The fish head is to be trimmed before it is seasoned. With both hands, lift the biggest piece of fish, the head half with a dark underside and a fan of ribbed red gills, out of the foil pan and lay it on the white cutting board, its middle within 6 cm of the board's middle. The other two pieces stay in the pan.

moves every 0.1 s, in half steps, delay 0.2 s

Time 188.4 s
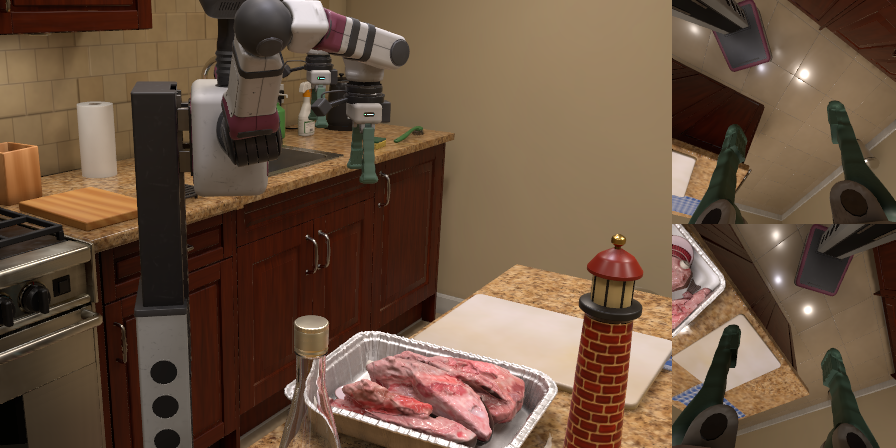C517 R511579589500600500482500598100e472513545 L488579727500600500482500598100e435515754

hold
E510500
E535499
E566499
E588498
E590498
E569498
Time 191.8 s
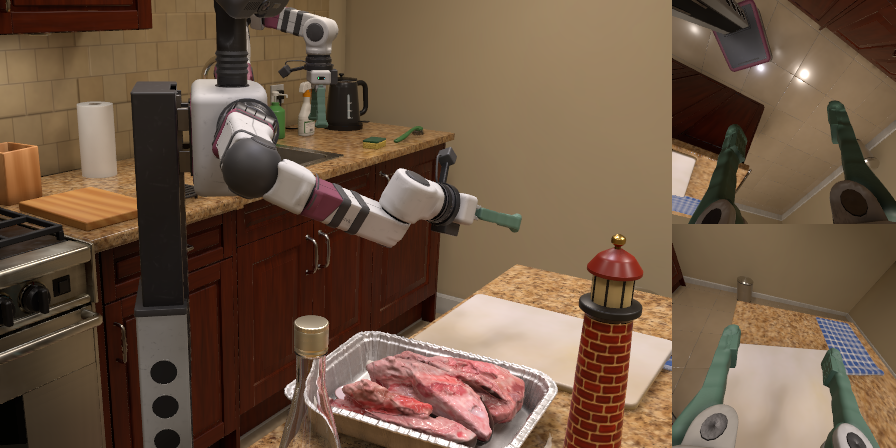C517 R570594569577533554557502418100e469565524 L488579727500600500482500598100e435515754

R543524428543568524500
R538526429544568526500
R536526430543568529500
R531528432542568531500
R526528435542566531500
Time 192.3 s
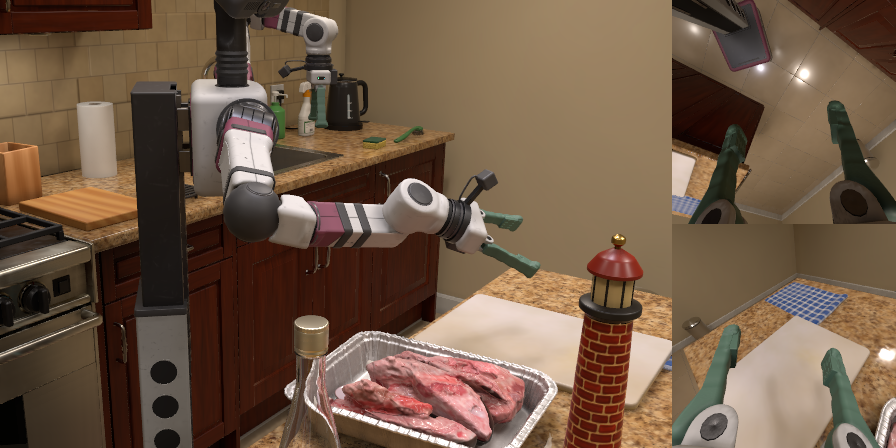C517 R581601550590541514493546412100e472582527 L488579727500600500482500598100e435515754

R519528439542566534500
R510528444543564536500
R504526450542564539500
R496524456542562539500
R490522465543562540500
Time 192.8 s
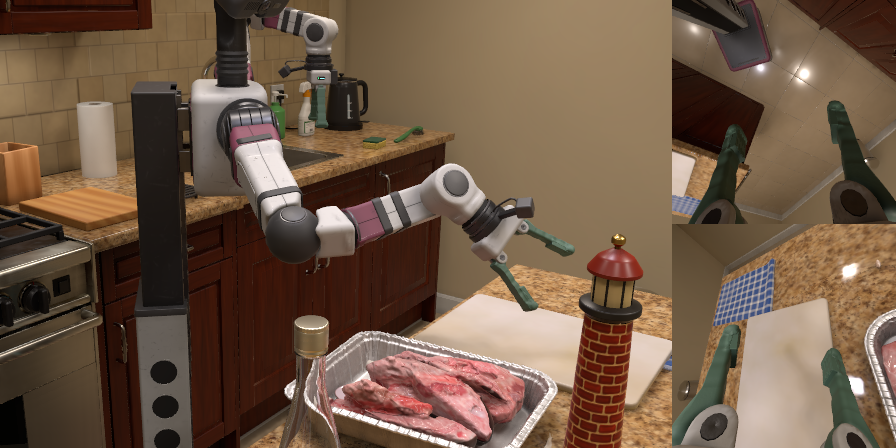C517 R586609533570570485432560458100e488590534 L488579727500600500482500598100e435515753

R479522470542560543500
R470524478542560543500
R462526485541560541500
R457532489540558539500
R455550493538552536500
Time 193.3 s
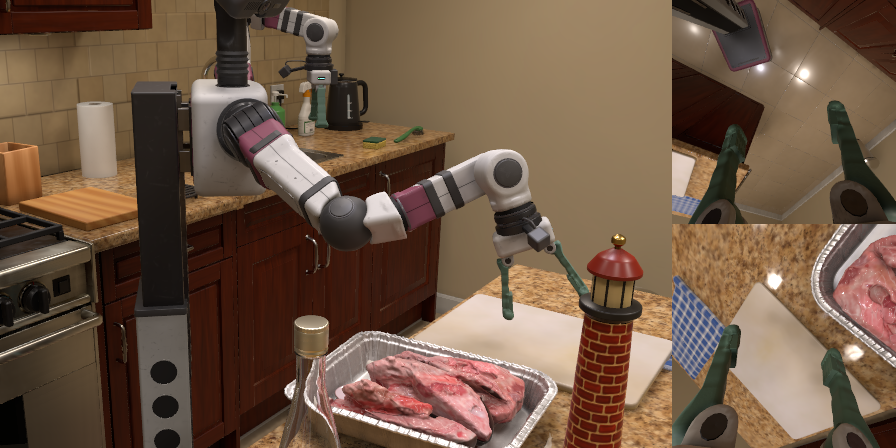C517 R579617526528596490408529526100e508586544 L488579728500600500482500598100e435515753

R458566494531544531500
R471572493517524518500
R489572492502506503500
R497562495
R499546498
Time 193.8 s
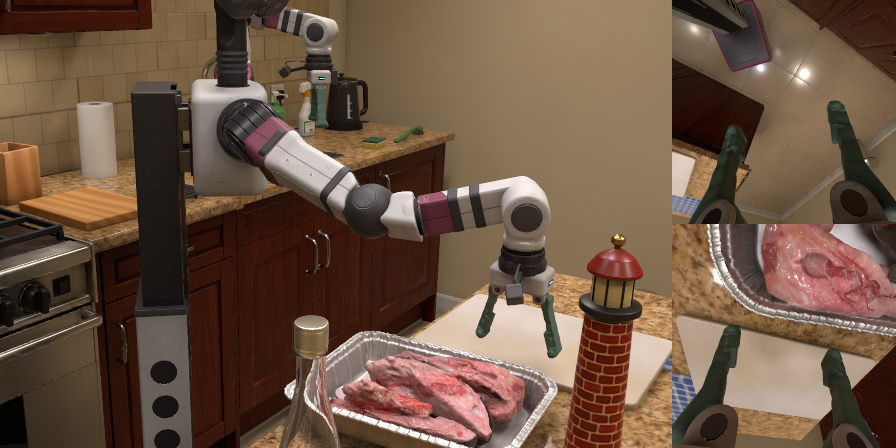C517 R571634524505600508418500557100e514586550 L488579727500600500482500598100e435515753

R500524500
R502508499
hold
hold
hold
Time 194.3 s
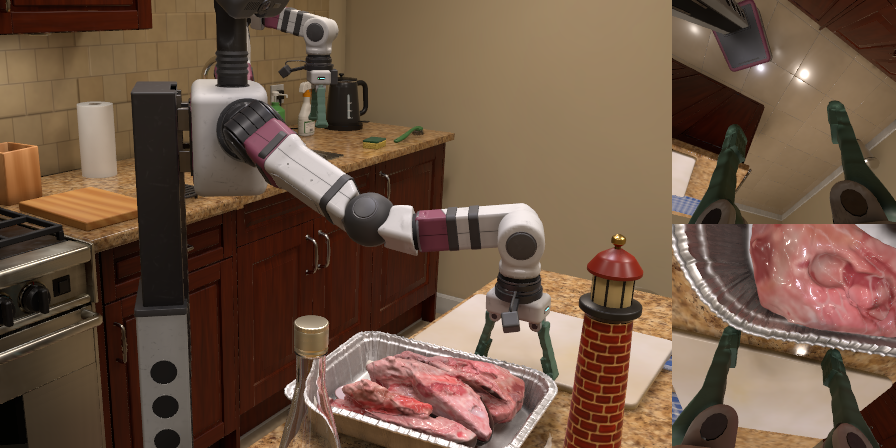C517 R571640524506600507418501557100e514588551 L488579727500600500482500598100e435515754

R500504500
R497508499
R497510499
R499512498501502502500
R499512498
R500510500
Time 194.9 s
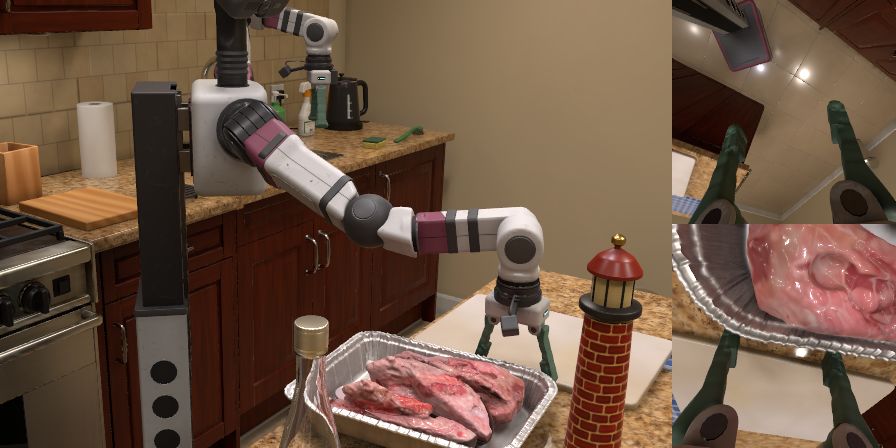C517 R570643523505600507418500558100e515589552 L488579727500600500482500598100e435515753

R500510500
R500510500
R500510500
R500512500
R500512500
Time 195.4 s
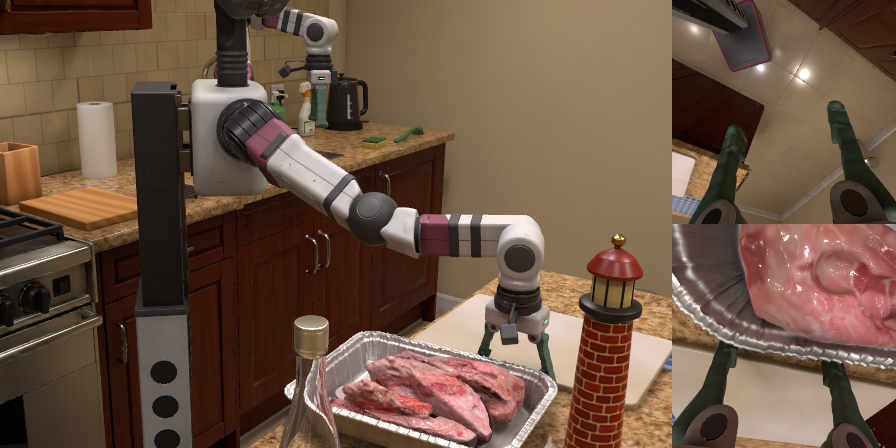C517 R570646523505600507418500558100e516589554 L488579727500600500482500598100e435515753

R500510500
R500510500
R500500500
hold
hold
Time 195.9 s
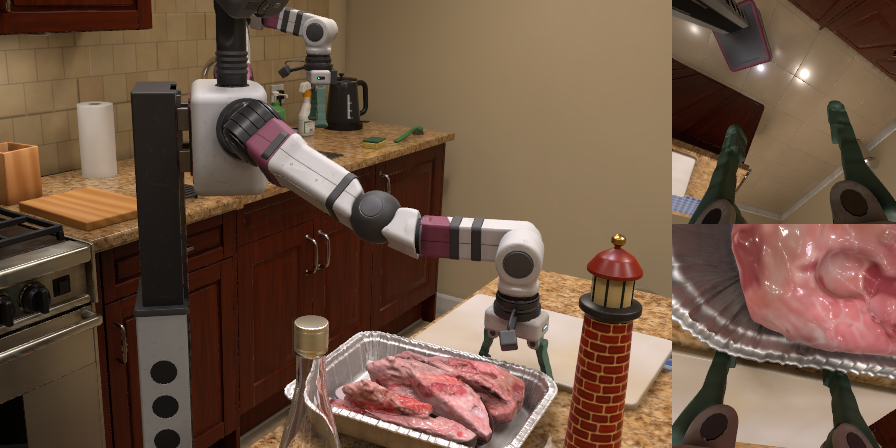C517 R570647524505600507418500558100e517589555 L488579728500600500482500598100e435515753

hold
hold
hold
R504496528
R504494557498500501500
R502498579
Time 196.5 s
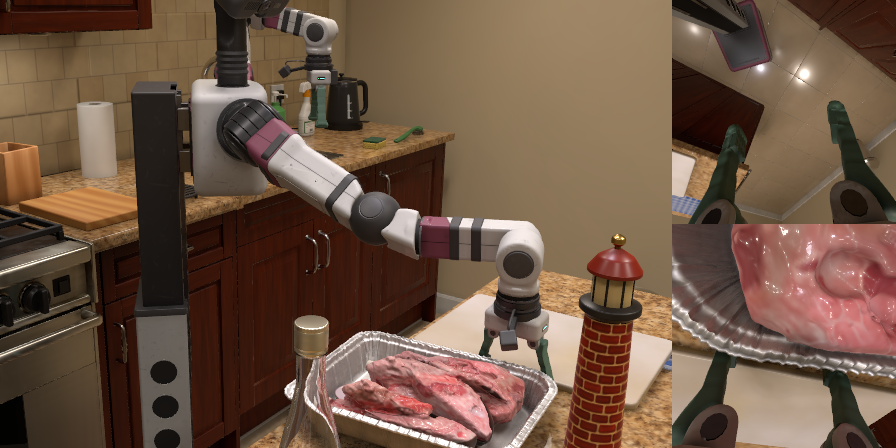C517 R571647526505600507418500558100e515591554 L488579727500600500482500598100e435515753

R506500593
R511500606504498500500
R515500610504496500500
R516500612505494497500
R514498611507496496500
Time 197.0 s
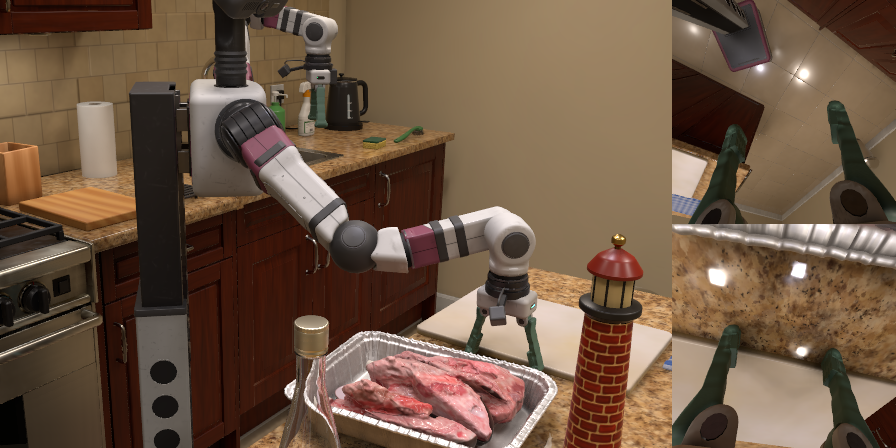C517 R571647547504600505419500559100e509603557 L488579727500600500482500598100e435516754

R512500608509496495500
R512500605509494495500
R511498599507496496500
R510498593507496496500
R507498578508496498500
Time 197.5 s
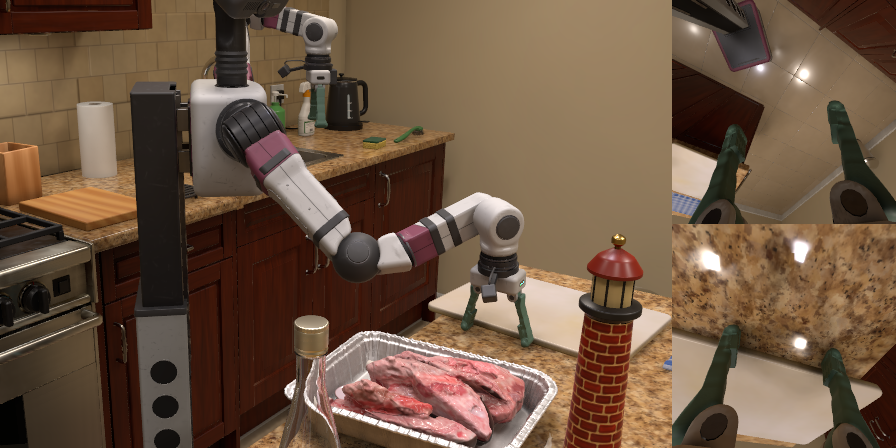C517 R573647574508599510419501559100e510611570 L488579727500600500482500598100e435515754

R506496561
R503486535
R501476511503496498500
R501480502
hold
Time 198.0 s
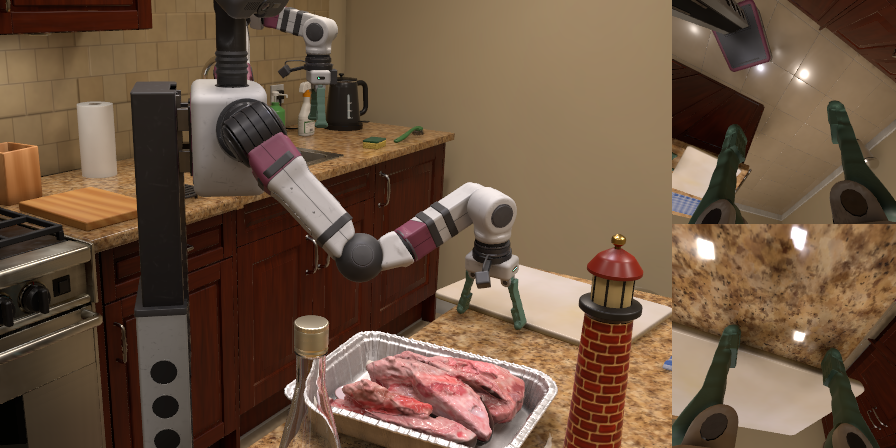C517 R574644586509599514419500558100e511613576 L488579728500600500482500598100e435515753

R498498497
hold
R502496495497500495460
R509474479482500476460
R510450460467500457460
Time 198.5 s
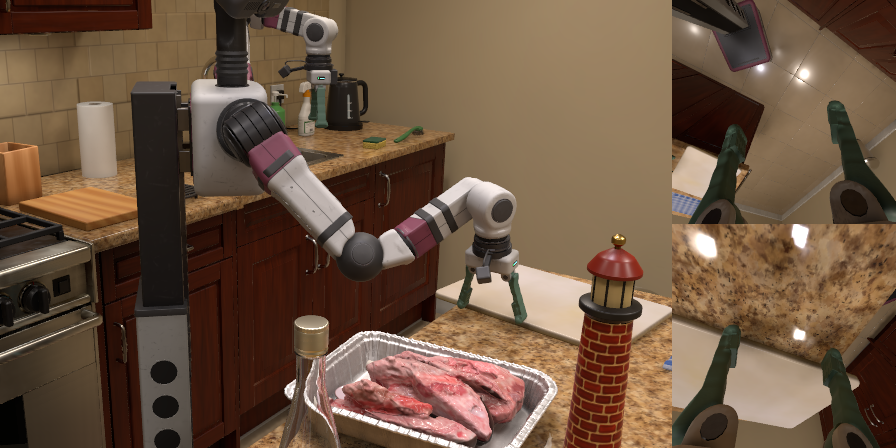C517 R574643585511599513418501558100e511613575 L488579727500600500482500598100e435515753

R483450448456504454500
R449464441452508458460
R424478446453512469460
R410488449455514481460
R402492451462516494463
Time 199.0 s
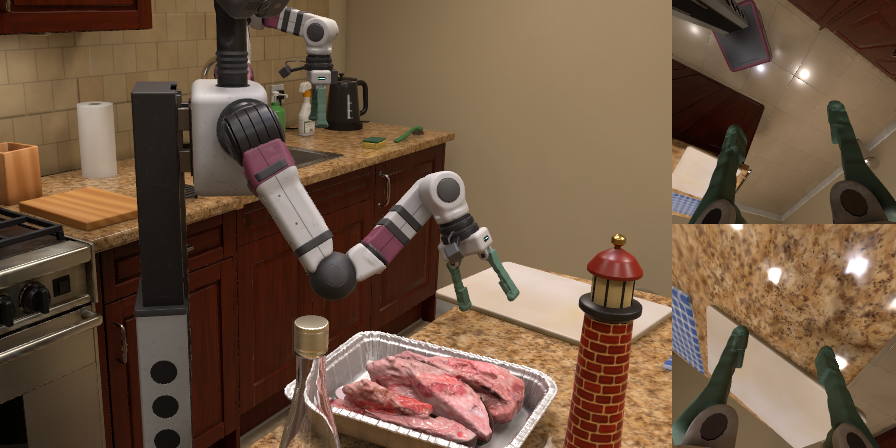C517 R563632570548583472433555549071e495625578 L488579727500600500482500598100e435515753

R398494456468518500500
R396494457470520503500
R398492456472520507500
R397492454473518508500
R398492451472516511500
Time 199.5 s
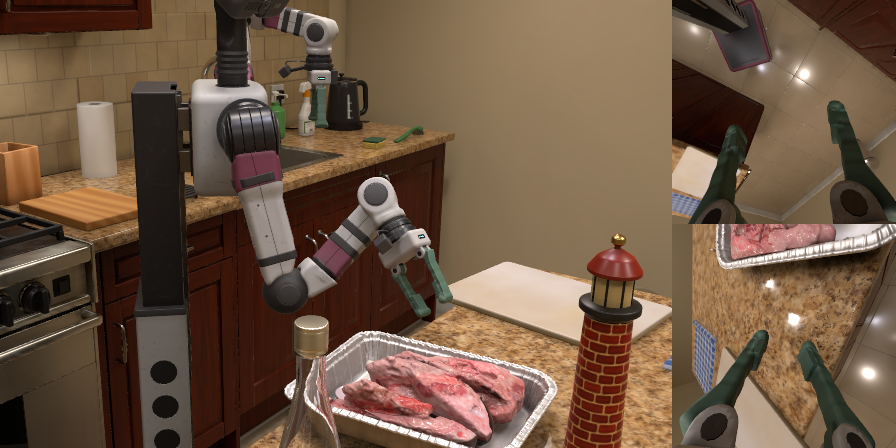C517 R538630559543572445440568542038e474634587 L488579728500600500482500598100e435515753

R402490447472516511500
R406490442472514511500
R415494437475506512500
R427502438482500508500
R457522455497494504500
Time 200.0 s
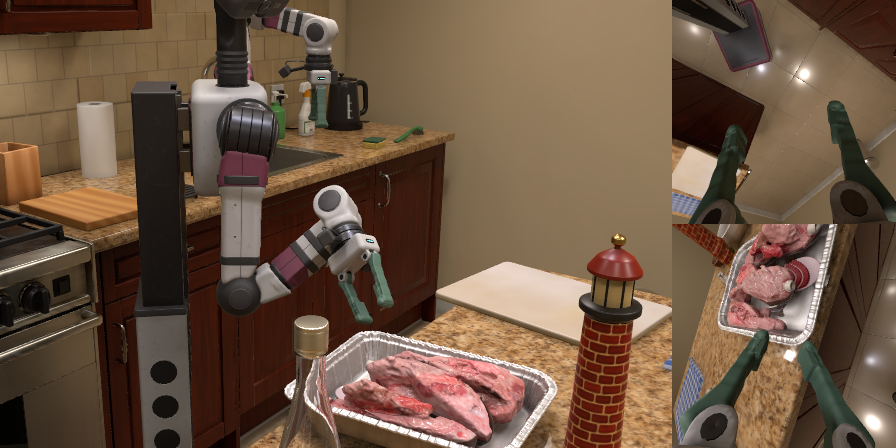C517 R513627544530558424438572531038e451634582 L488579728500600500482500598100e435515753

R487540477510490501500
R501532493509492500500
R502512499504496500500
hold
hold
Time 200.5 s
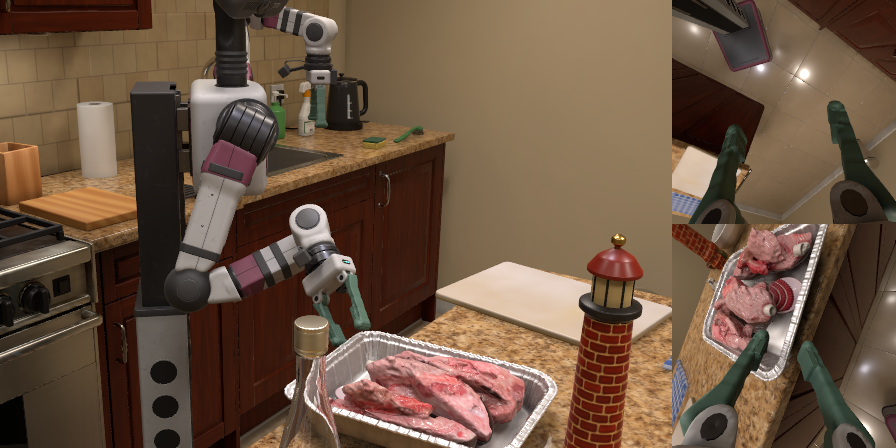C517 R507633537534560428436571529038e435627572 L488579727500600500482500598100e435515754

R502518495502500499500
R502534487503500498500
R505530481
R509520479500500500462
R507510487
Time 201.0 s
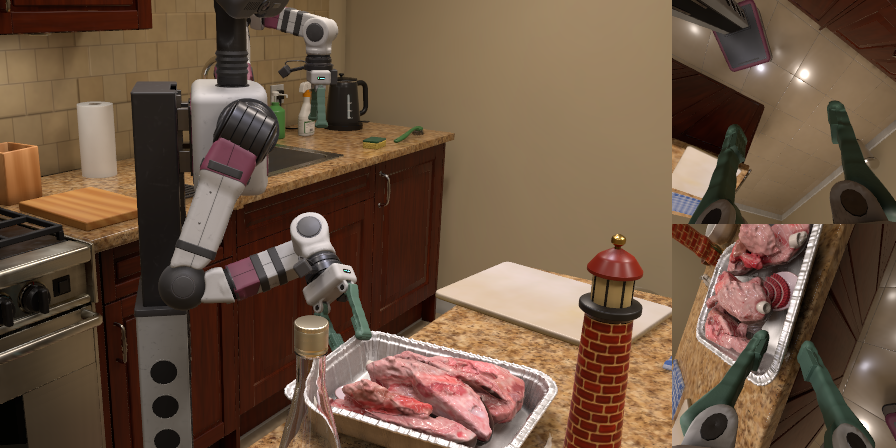C517 R508638534534561428436571530038e433625569 L488579727500600500482500598100e435515754

hold
hold
hold
hold
hold
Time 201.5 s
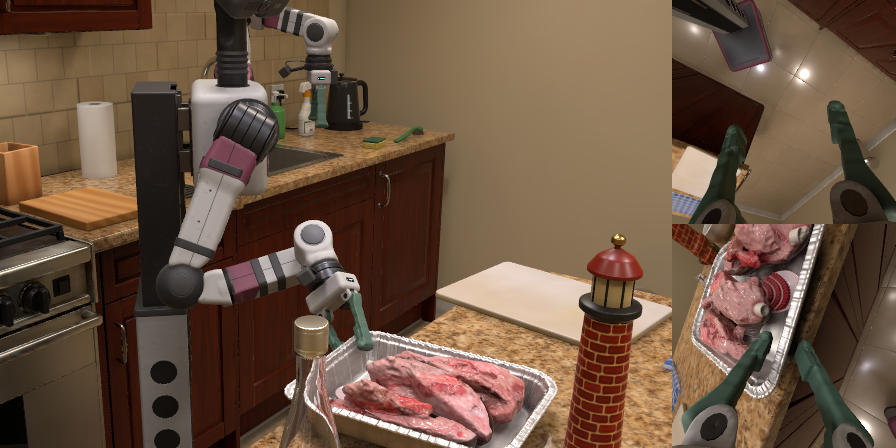C517 R509640533534561428436571530022e433624566 L488579728500600500482500598100e435515753

hold
R497504502
hold
R496502505 L501502502497498499476
R497492506 L514510501485492497500
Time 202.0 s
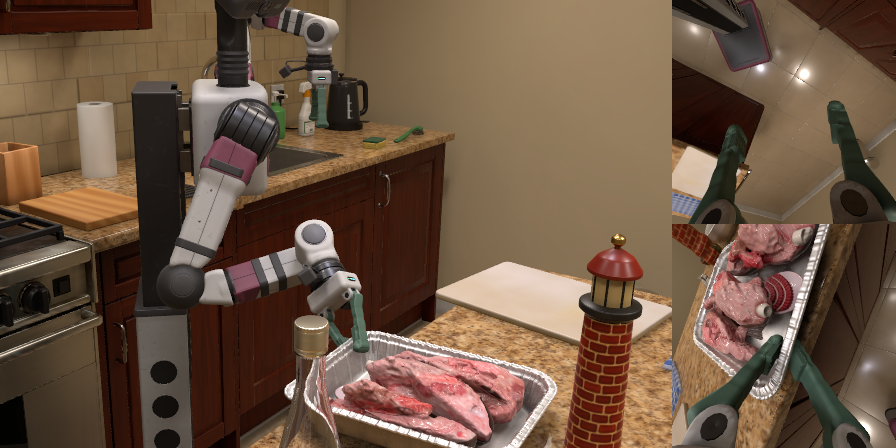C517 R510639532535560428436571529005e434624566 L488579727500600500482500598100e435515753

R500480512 L530520504469484494500
R509472525505504493500 L536526507462478494500
R520472539508510486500 L537528509459478493500
R528476555514516483500 L538528506459478493500
R537482562519518480500 L536528503459478493500
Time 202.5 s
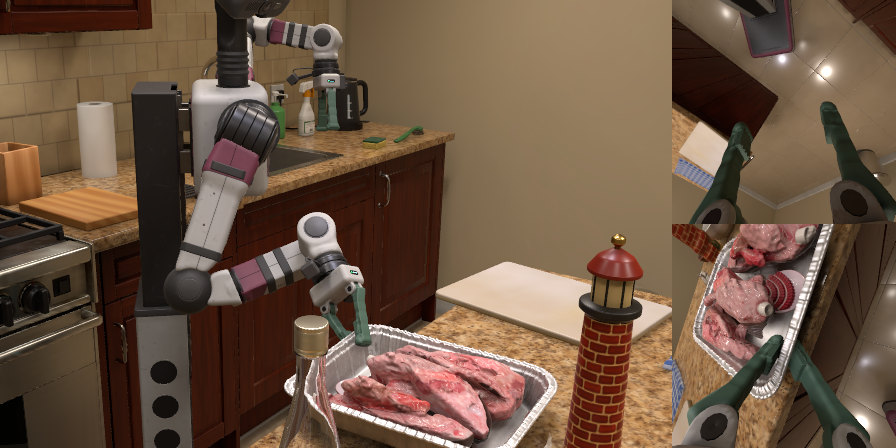C517 R512636536534563431438570534004e439627568 L496585728507596473468527591077e437532765

R540486565522514481500 L536526498459478493500e500588525
R542488568523510483500 L535526497459478493500e495562512
R542490573525506484500 L530524497462478494500e489552509
R542492573525502484500 L528520496462478494500
R542492573525500484500 L528518493460476495500
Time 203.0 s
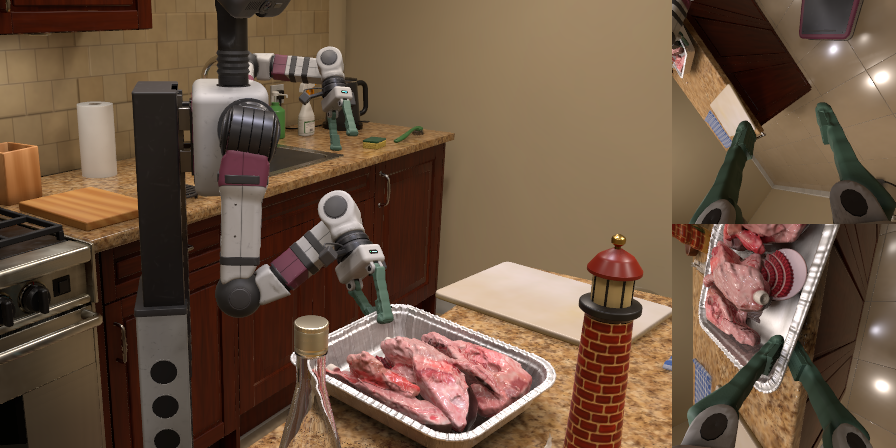C517 R523634554536572441452568555003e460635587 L506592727521579442454560565076e436553771

R545492573527500483500 L529514491460474495500
R545494573529498482500 L528508489462476498500
R545496573531496483500 L531500485463476502500
R545496573533494486500 L536490478463476507500
R546498575534494488500 L540484473464478513500
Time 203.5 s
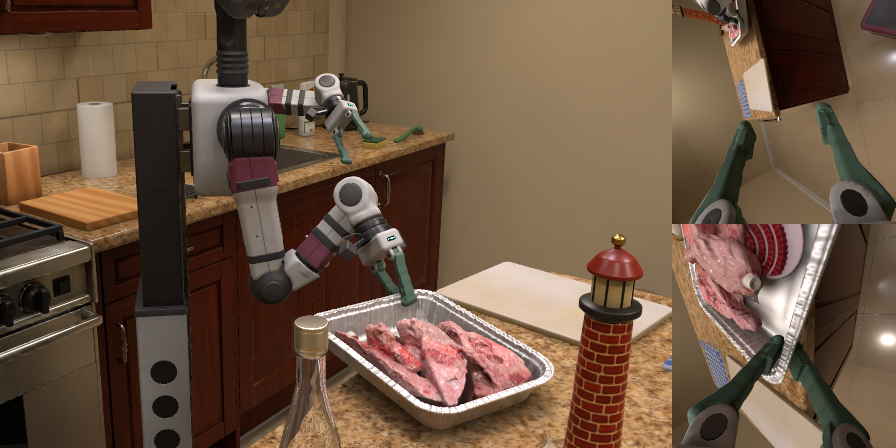C517 R535633573547579460461559571003e471635603 L515595724539553425445579527076e434575771

R546500575537494489500 L543476470469482517500
R546498575538494490500 L543472470472486520500
R543498574538496495500 L544468469474488523500
R543498574537498498500 L545466466478488526500
R543498574535498501500 L545464466481490527500
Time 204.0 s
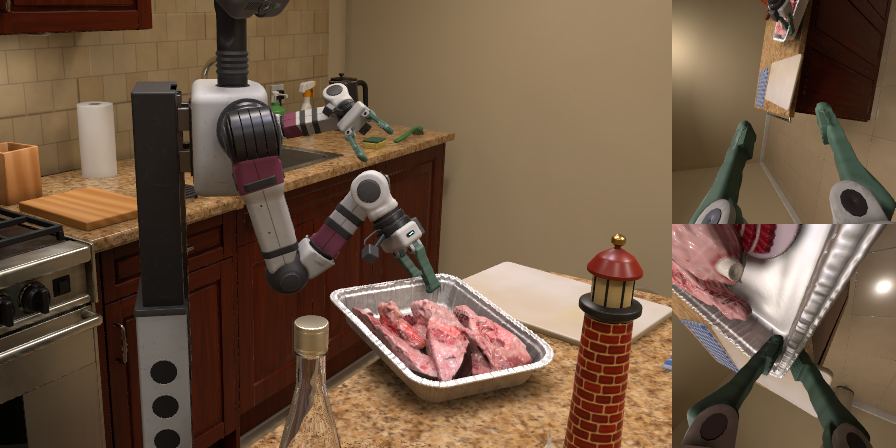C517 R549633595555583489464535586006e478632610 L528587714545536418429570492076e448593766

R543500574534500504500 L546462463482492526500
R542500575534502508500 L547458460484492529500
R541500573534504508500 L547456458485490531500
R540498572534506511500 L550454454485488531500
R538498568530504513500 L548452451486488533500
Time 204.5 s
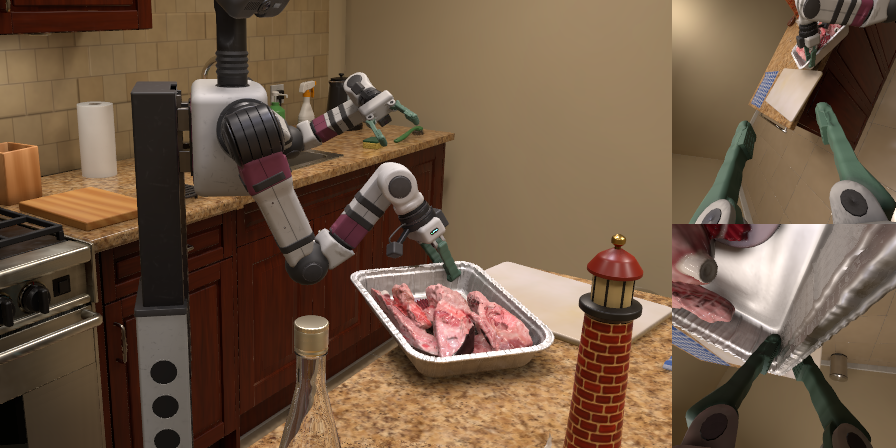C517 R560634612551585508466512593012e488628614 L540577704542534416415548477076e472597758

R531498560525502511500 L543452453488490532500
R525500550521502509500 L540456457490490531500
R520502539516500507500 L532464462491490525500
R515506531 L525472470493492520500
R509508520 L516486487497494511500
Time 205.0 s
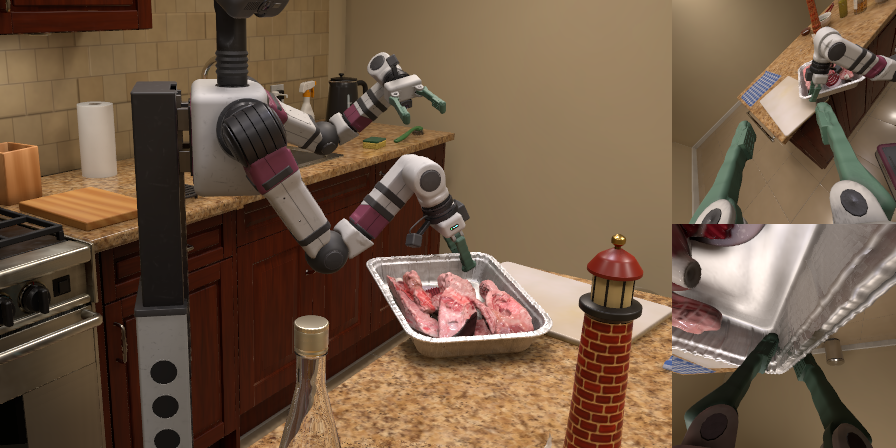C517 R568633626545588519471494595017e497624616 L552565691540537416408519465076e494591746

R504506511 L506496499
L499500503500500500500
L499500503
hold
R500496500500500500500
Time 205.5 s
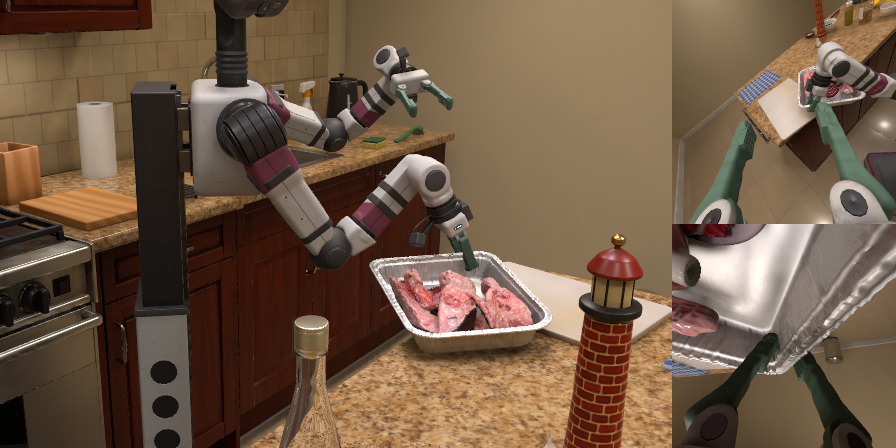C517 R569634628544588520471493595018e497623617 L554563689540537416408514463076e496589744

hold
hold
hold
R501504502503498501517
hold
hold
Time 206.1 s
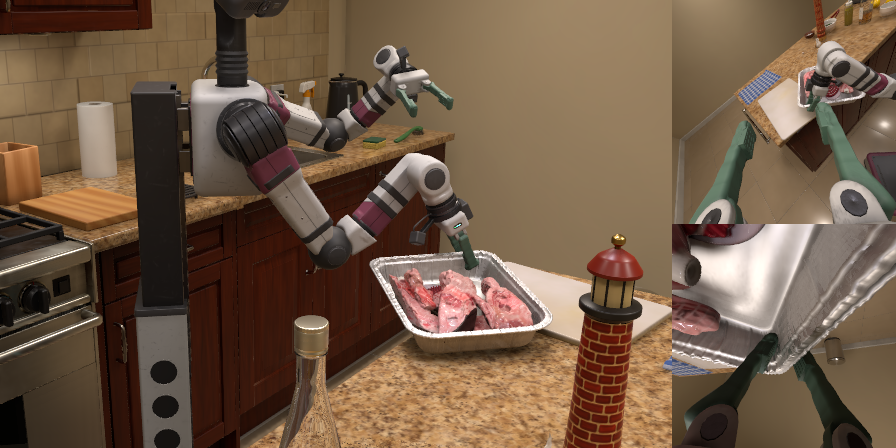C517 R569634628545588518472495596017e497623618 L554563689540537416408514463076e496589744

hold
L501500502
hold
R496498497
R491482496508496498500 L504500482499502503500
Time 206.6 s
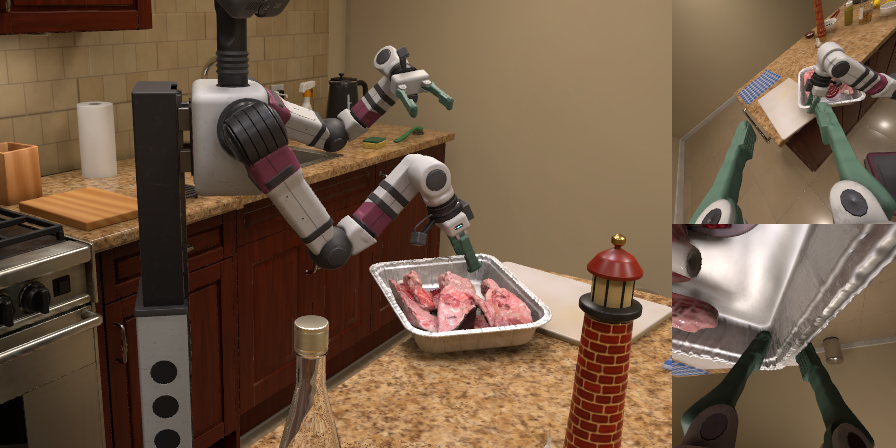C517 R570634629544588520471493595034e497623618 L554563690540537416408514463076e496589744

R484460493512494493500 L509500463498504505500
R482436487514498481500 L514498447499506507500
R484416484521504468500 L513498438500508509500
R498418476530516472500 L512498434501508511500
R511432466538528486538 L511498432501506511500
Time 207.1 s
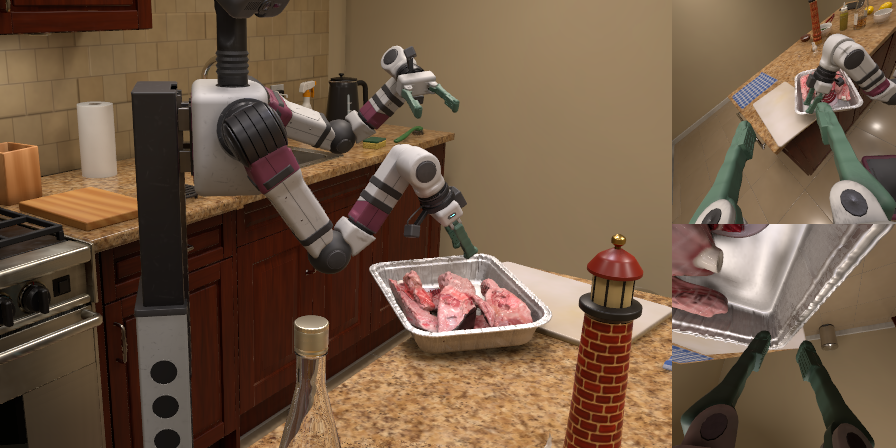C517 R566620626556577530468486594034e496625614 L557563679533539414406509467076e503589735

R519448460538534499500 L513498429501506511500
R521460456535534510500 L515498428501508511500
R521466456533532518500 L511498430501506511500
R517468456533532523500 L507498430501504511500
R511466457532534525500 L504498429501506511500
